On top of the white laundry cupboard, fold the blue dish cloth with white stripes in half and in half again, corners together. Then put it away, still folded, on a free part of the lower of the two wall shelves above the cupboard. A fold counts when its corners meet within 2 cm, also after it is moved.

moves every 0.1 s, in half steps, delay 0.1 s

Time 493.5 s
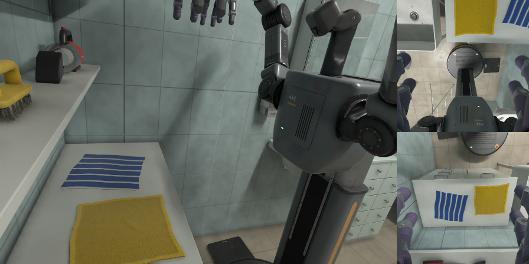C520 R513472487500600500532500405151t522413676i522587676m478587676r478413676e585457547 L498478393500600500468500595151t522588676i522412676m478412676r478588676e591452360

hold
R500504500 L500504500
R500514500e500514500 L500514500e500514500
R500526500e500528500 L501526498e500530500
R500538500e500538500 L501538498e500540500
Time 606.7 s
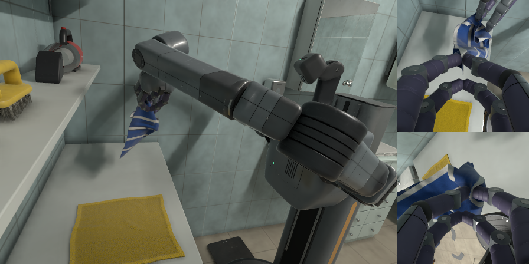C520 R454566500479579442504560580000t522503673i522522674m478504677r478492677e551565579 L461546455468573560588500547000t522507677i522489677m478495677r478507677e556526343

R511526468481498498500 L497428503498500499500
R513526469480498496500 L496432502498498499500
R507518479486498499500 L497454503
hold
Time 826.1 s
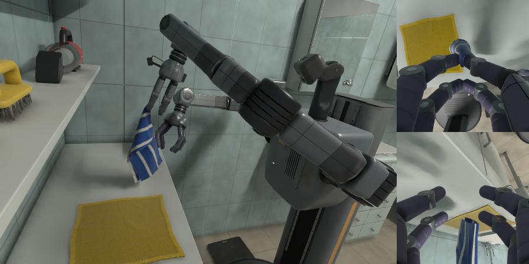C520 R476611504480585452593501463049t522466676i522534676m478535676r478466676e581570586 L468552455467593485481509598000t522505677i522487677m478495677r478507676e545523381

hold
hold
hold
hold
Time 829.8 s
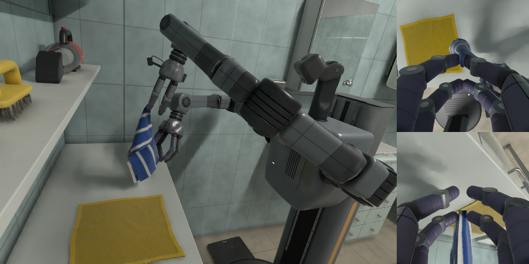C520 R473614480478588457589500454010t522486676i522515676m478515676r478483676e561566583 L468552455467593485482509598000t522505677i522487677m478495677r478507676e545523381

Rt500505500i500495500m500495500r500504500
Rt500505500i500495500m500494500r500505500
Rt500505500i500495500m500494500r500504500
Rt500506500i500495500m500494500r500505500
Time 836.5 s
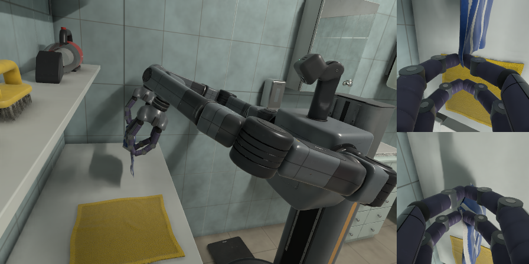C520 R427590523460590482586543527000t522497677i522509677m478507677r478488677e545563577 L452590447458590491585543531000t522505677i522487677m478495677r478507676e540541366

hold
hold
hold
hold
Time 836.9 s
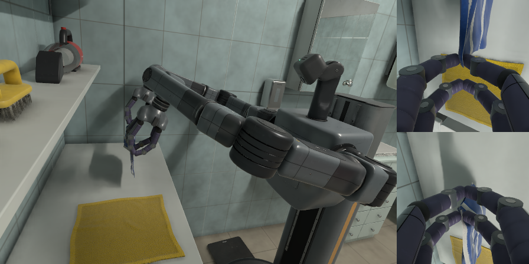C520 R427590523460590482586543527000t522497677i522509677m478507677r478488677e545563577 L452590447458590491585543531000t522505677i522487677m478495677r478507676e540541366

hold
hold
hold
hold
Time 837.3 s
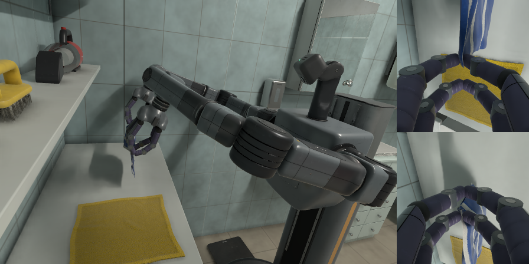C520 R427590523460590482586543526000t522497677i522509677m478507677r478488677e545563577 L452590447458590491585543531000t522505677i522487677m478495677r478507676e540541366

hold
hold
hold
hold
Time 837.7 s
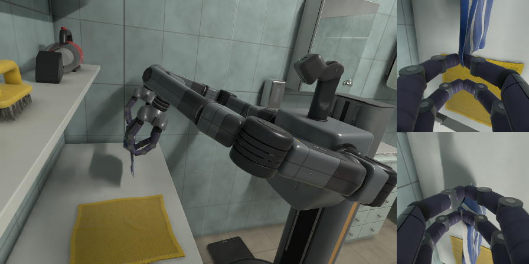C520 R427590523460590482586543526000t522497677i522509677m478507677r478488677e545563577 L452590447458590491585543531000t522505677i522487677m478495677r478507676e540541366

hold
hold
hold
hold
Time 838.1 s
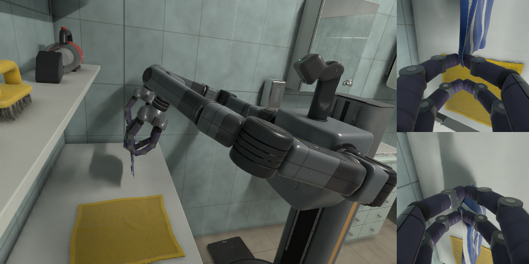C520 R427590523460590482586543526000t522497677i522509677m478507677r478488677e545563577 L452590447458590491585543531000t522505677i522487677m478495677r478507676e540541366

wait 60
R458508488499500504500 L459510487498500506500
R417516478498500509500 L417518475497500510500
R398524473498502509500m500461475 L399524468497498510500
R400526474497502510500 L402526468497498510500
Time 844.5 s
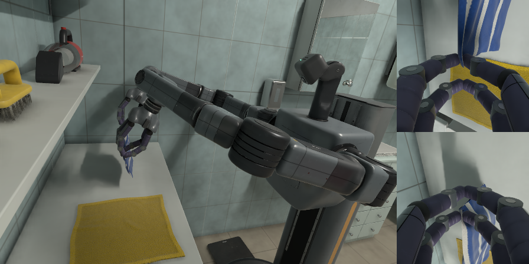C520 R416592520457588481584547526000t522497677i522509677m478507677r478488677e539563574 L441592444454588489583547530000t522505677i522487677m478495677r478507676e539543368

R413528477498500512500 L414526473497500510500
R430530481498502512500 L430530478495500512500
R464540491497502513500 L465540489497500513500
R500548500497502513500 L500548500497500513500
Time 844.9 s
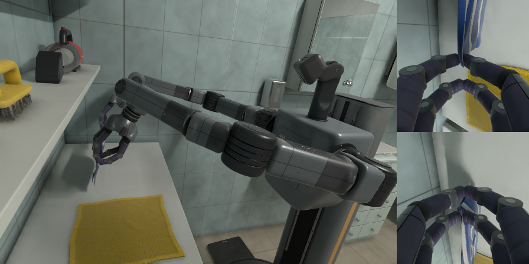C520 R398599515451585479581553524000t522497677i522509677m478507677r478488677e528564565 L423599438448584486579553530000t522505677i522487677m478495677r478507676e536547376

R534544512497500513500 L532544508497500513500
R553536518495500512500 L551536516495500512500
R559534520495500512500 L558534517497500510500
R556536517497500510500 L556536517497500510500
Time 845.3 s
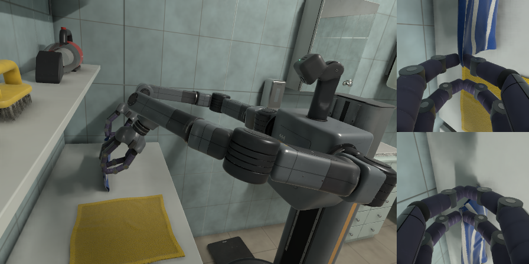C520 R405608517443579478576561522000t522497677i522509677m478507677r478488677e537566572 L431608441441579484574561528000t522505677i522487677m478495677r478507676e537548370

R554538516495500509500 L554540516498500509500
R554538516495500509500 L554538519496498507500
R556538520497500510500 L556538517495498509500
R556536520497500510500 L556538517497500510500
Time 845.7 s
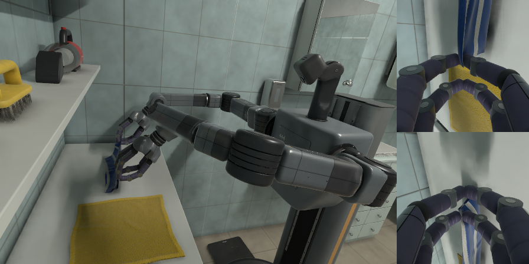C520 R417617521437574476571567520000t522497677i522509677m478507677r478488677e553565580 L442617444435574482569567527000t522505677i522487677m478495677r478507676e538547366

R556538517495500512500e569496521 L554538516497500510500
R554538516495500512500 L554538516495498512500
R556538517495500512500 L554538519495498512500
R556538517494500511500 L554536519495500512500
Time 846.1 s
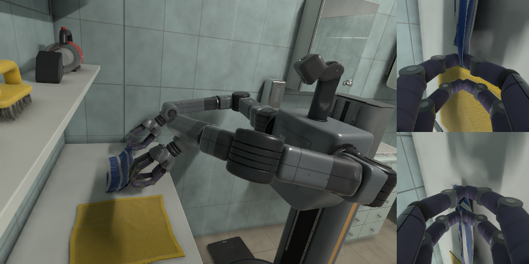C520 R429625525430567474565574518000t522497677i522509677m478507677r478488677e568564585 L454625448428567480562574525000t522505677i522487677m478495677r478507676e538547367

R553532518495500509500 L554530519496500507500
R551524516498500506500 L553526515496498505500
R550520515e553496502 L548520514
R543514514e544502500 L543514514500500500500e496508507
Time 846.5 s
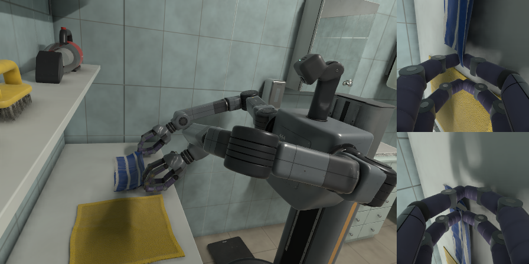C520 R440631529427562473560578516000t522497677i522509677m478507677r478488677e582561586 L466632452425562478558578523000t522505677i522487677m478495677r478507676e537547372

R525506508 L526506509
R507502501 L509502502
hold
hold
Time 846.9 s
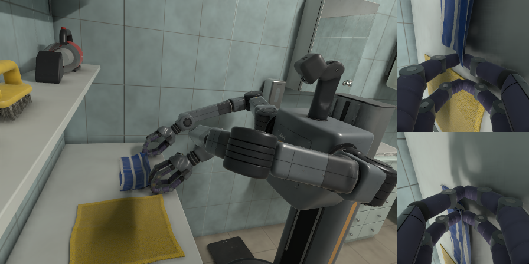C520 R445633531427562473560578516000t522497677i522509677m478507677r478488677e588561586 L471633454425562478557578523000t522505677i522487677m478495677r478507676e537548373

hold
hold
hold
hold
hold
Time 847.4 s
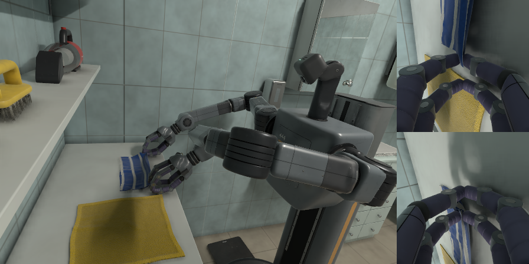C520 R445633531427562473561578516000t522497677i522509677m478507677r478488677e588561586 L470633454425562478558578524000t522505677i522487677m478495677r478507676e536548373

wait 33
R501498498t500524486i500464478m500464478r500536479 L500498500t500474485i500538478m500534478r500467479
R501496498t500507493i500482489m500483489r500519489 L500496500t500491493i500520489m500515489r500485490
R500492500t500488498i500509497m500511497r500493497 L500492500t500515498i500494497m500487498r500511498
R503488503t500474500i500523499m500525499r500480499 L503490500t500519499i500481499m500474500r500524500
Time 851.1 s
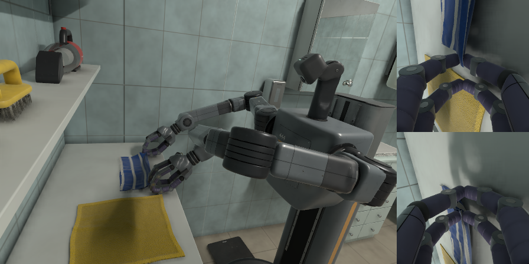C520 R445633531427562472560578516000t522496677i522509677m478507677r478488677e588561586 L470633454425562478558578523000t522505677i522487677m478495676r478507676e537548373

R516480506503500497500t500477501i500524501m500527500r500477501 L517480501501500496500t500527501i500476501m500475502r500524502
R529468509504498493500t500484501m500518501r500484501 L530468504502500491500t500516501i500484502
R530454504506498487500m500506500r500495500 L534452500504500485500t500507500i500494500
R528442497509500479500 L530442491504500477500
